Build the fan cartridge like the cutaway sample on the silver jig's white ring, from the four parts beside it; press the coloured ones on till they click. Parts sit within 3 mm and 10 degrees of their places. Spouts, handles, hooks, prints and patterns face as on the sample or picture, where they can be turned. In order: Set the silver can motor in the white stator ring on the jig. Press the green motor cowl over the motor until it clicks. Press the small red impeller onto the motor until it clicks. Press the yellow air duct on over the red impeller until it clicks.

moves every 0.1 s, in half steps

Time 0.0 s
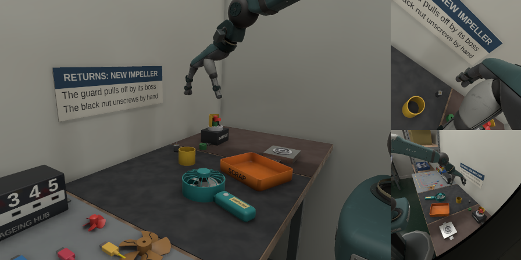C514 R506520443499600499426500567096t515488623i521606624m504606625e595448370

hold
Rm500498500
Ri498500500m500481499
Ri496500500m500456485
Ri495500500m501445462
Rm502460457
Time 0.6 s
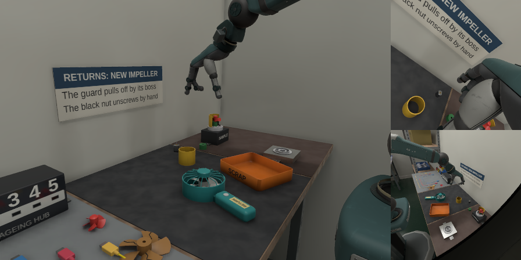C514 R506520443499600499426500567080t515488623i517606624m504560609e595448370

Ri498500500m502483470
hold
Rm500499494
Rt500501500i500499500m500500495
R495506507501496496500t500512501i500489501
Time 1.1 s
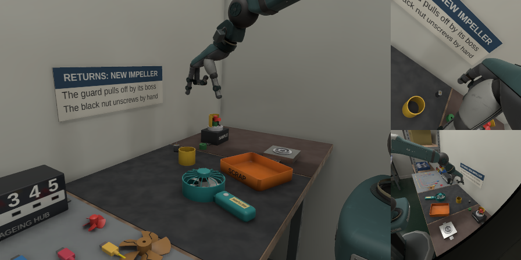C514 R506520443499600499426500567071t515488623i516605624m506543576e595448370

R485516517504488491500t500513501i500487501
R480522522506480487500t500513499i499485495
R482520520507474482500t500511493i500486487
R483516516506470480500t500513485i500487484
R482516514506470480500t500511484i501490488
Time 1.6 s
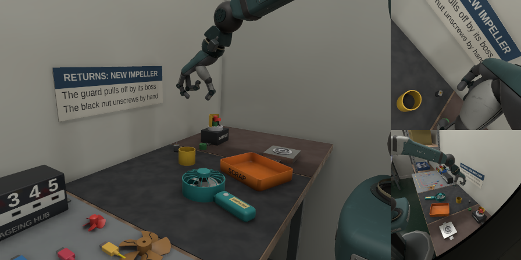C514 R502525449515599507414510549033t516512614i516578610m506544574e587450377

R484516513506470480500t501511489i501491495
R487516515506468480500t501511495i501491499
R485516515507468482500t501510499i501488500
R484516513507468482500t501509500i501490500
R486516513505468483500t501506500i501495500
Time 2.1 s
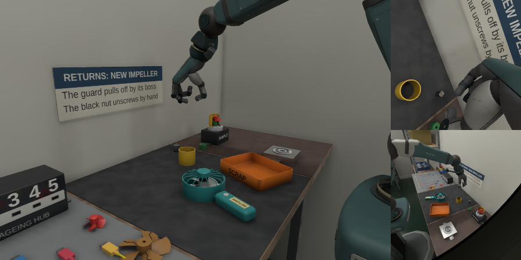C514 R498530453528594519406524523011t517527607i518563608m506543574e578453384

R487518515505468483500t501504500i501497500
R487520515505468483500t500500499i501497499
R486518513503468483500t500503497i501490495m500500498
R488516513503466483500t500503500i500499500m499500500
R488518513503466483500t500503501m500500501
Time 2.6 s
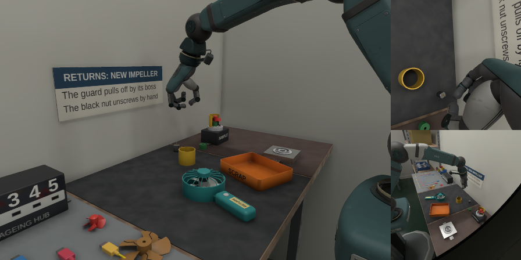C514 R495534457535588532408539495003t517532606i519557607m506543574e570458390

R488520513503466485500t500504499i500499500m500500499
R488520513501466485500t500501500i499502500m501500500
R488518513501466485500
R489518514501466485500m500500501
R491518514501466485500i500501501
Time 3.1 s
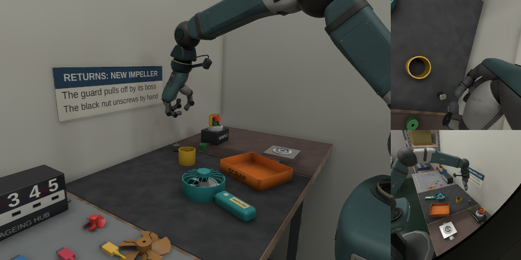C514 R492539461535582545421551468003t517534606i518560607m507543574e563464395

R490520512499466486500
R490520512499466486500
R491520514500466488500
R491520514498464488500
R492522512498464488500
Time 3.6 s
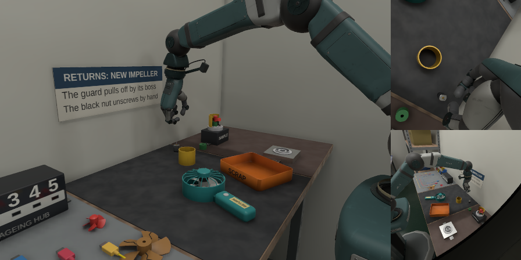C514 R489544465529579554440559446004t517534606i518561608m506543574e557471400

R492522512498466488500
R492522512496466489500
R492522512496464489500
R494522511496464489500
R494526513494464491500
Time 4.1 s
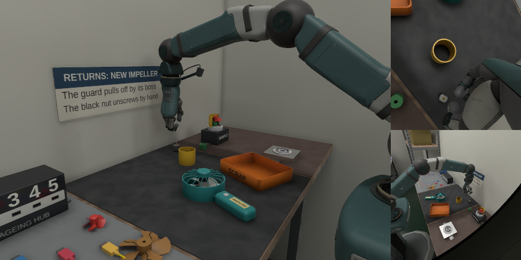C514 R486551468518579559471561427004t517534606i518561608m506543574e551478404

R493536514494466491500
R492540512495474493500
R494538509
R497528505
R498518502
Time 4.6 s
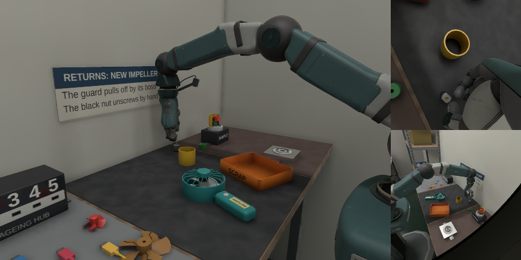C514 R484560471512580559485560421004t517533606i518561608m506543574e547486408

hold
R500502500
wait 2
Rt500500509
Rt500503509
Rt500501509
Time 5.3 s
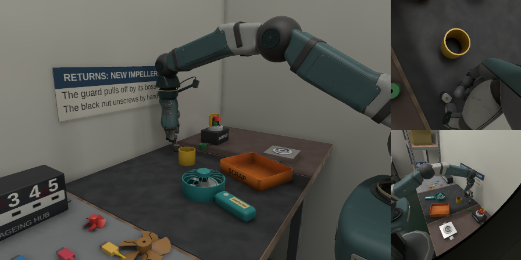C514 R484560471512580559484560422003t517534614i518561608m506543574e547486408

Rt499499506
Rt499496505
Rt499496504
Rt499496503
Rt499497503
hold
Rt500498502
Rt500498501
Rt500498501
R500502500
R500514500
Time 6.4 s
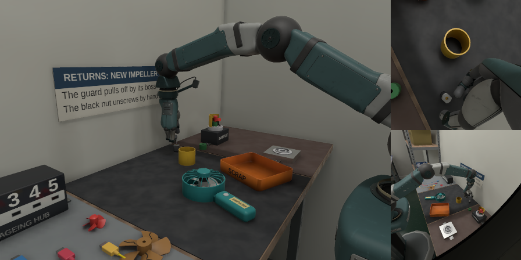C514 R484561471512580559484560422011t516526624i518561608m506543574e547486408

R500526500500502500500
R500532500
R500534500
R500528500
R500522502
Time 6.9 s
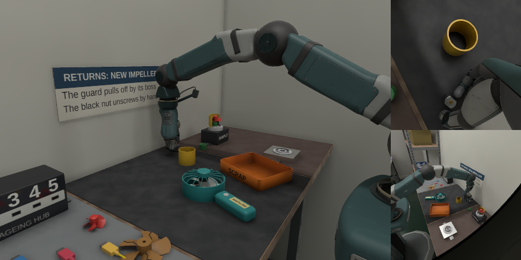C514 R484569471513580559484560422011t516526624i518561608m506543574e546488409

R500514502
R500508502500502500500
R500502502
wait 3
Rt500496500
Rt500513499
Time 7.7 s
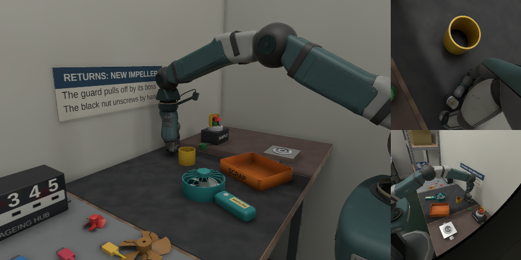C514 R484570471513580559483560422013t515524624i518561608m506543574e546489409

Rt500514499
hold
hold
Rt501508498
Rt501508497
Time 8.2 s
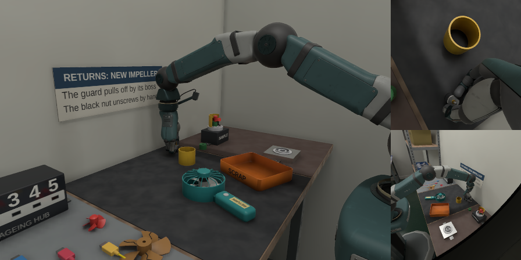C514 R484570471513580559483560422001t515536624i518561608m506543574e546489409

Rt503507498
Rt505506498
Rt505505498
Rt505505498
hold
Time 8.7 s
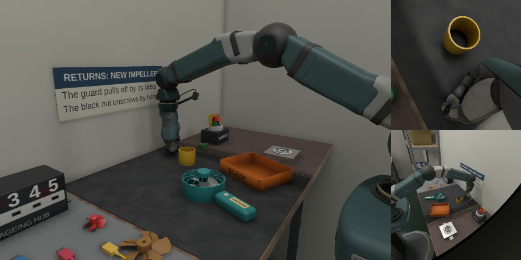C514 R484570471513580559483560422000t520537623i518562608m506543574e546489409

R500498500
R502480500
R506458501500502500500
R524446497500514502500
R544446495502526502500
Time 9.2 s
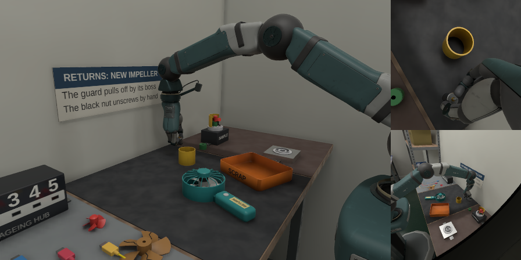C514 R488562471516580558477560424000t521538623i518562609m506543574e548485408

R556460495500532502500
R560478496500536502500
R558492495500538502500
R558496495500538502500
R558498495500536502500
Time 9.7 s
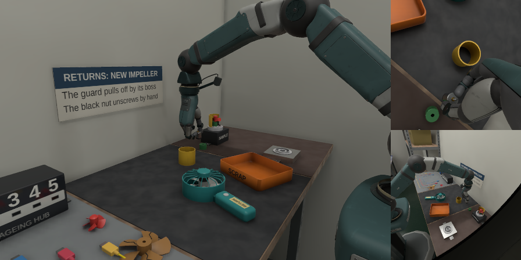C514 R505557469533580551452560436000t521538623i518562609m506543574e558473405

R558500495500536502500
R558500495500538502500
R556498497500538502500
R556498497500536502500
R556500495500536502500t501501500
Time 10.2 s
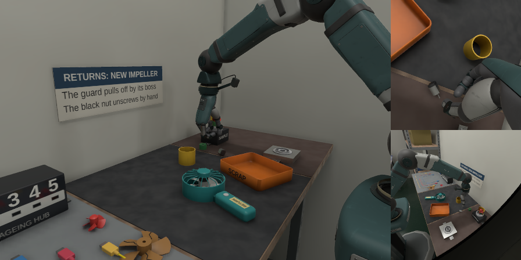C514 R521557467547580537432560457000t522542622i518561608m506543574e568465402

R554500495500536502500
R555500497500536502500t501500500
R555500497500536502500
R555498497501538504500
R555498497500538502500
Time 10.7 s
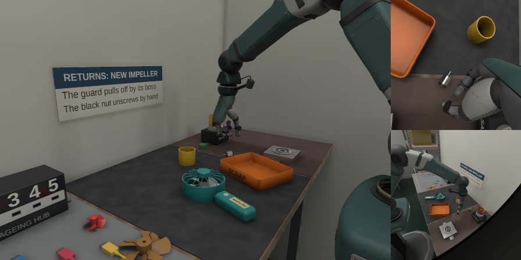C514 R536557466555581520420558484000t523542622i518561608m506543574e576460399

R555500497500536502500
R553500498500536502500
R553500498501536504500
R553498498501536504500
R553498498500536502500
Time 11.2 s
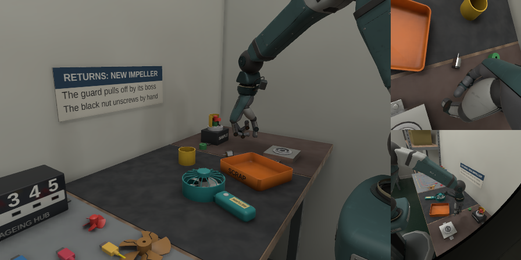C514 R550557464556583501418555512000t523542622i518561608m506543574e583456396

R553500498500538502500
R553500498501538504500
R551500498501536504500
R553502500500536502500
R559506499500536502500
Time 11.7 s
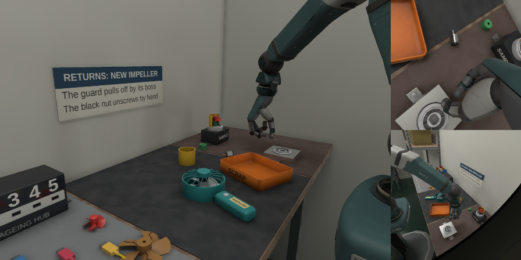C514 R564558463551584482426553540000t523542622i518561608m506543574e590454393

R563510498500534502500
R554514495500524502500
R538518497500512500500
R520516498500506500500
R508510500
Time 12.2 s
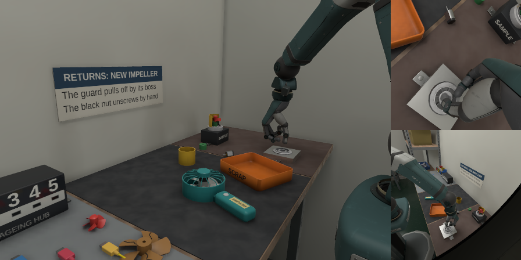C514 R574561462546585475433552552000t523542622i518561608m506543574e594453392

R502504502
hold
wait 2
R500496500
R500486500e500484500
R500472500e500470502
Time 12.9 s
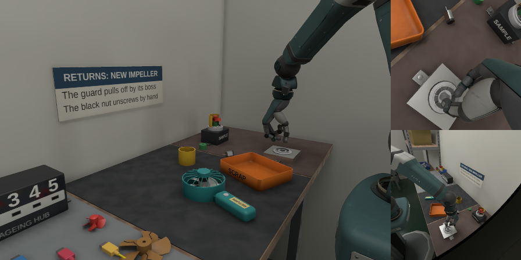C514 R574559462546585475433552552000t523542622i518561608m506543574e594452392

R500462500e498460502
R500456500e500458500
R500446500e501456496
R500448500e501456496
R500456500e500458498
